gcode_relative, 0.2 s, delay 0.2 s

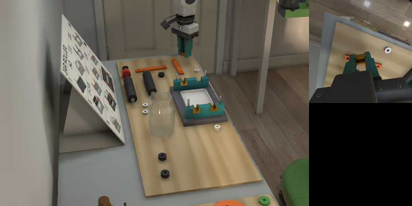R 660 -220 60, 0 0 -100, -60 80 0, 24. Base. Camera 884 1283 796, -6 -84 -54, -100 8 -3

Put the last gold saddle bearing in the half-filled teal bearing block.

G91 G1 X-1.9 Y20.0 Z5.4 A-0.1 B0.0 C13.6 S15.3
